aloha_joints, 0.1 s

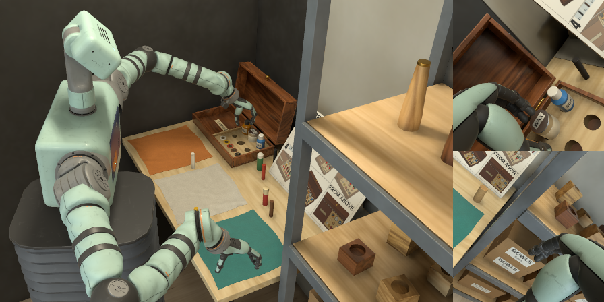R joints 34 81 -44 135 64 -73 81, 399 -258 202, 0 0 -100, 99 17 0, 81, tips 13 -10 103, 18 89 104, 3 90 105. L joints 28 81 -43 81 82 -39 35, 492 533 127, 0 -4 -100, -98 -18 1, 40, tips 12 -13 105, 18 -65 106, 3 -66 105. Torso joints 296. Base. Camera 313 -1149 1218, 5 81 -59, 100 -6 0
[0.485, 1.419, -0.752, 1.420, 1.439, -0.679, 0.610, 0.49, 0.012, -0.013, 0.105, 0.018, -0.065, 0.106, 0.003, -0.066, 0.105, 0.598, 1.412, -0.764, 2.360, 1.109, -1.281, 1.418, 1.00, 0.013, -0.010, 0.103, 0.018, 0.089, 0.104, 0.003, 0.090, 0.105, 0.296, 0.000, 0.000, 0.000]

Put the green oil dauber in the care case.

[0.530, 1.377, -0.765, 1.500, 1.302, -0.760, 0.791, 0.49, 0.012, -0.013, 0.105, 0.018, -0.065, 0.106, 0.003, -0.065, 0.105, 0.598, 1.412, -0.764, 2.360, 1.109, -1.280, 1.418, 1.00, 0.013, -0.010, 0.103, 0.018, 0.089, 0.104, 0.003, 0.090, 0.105, 0.296, 0.000, 0.000, 0.000]
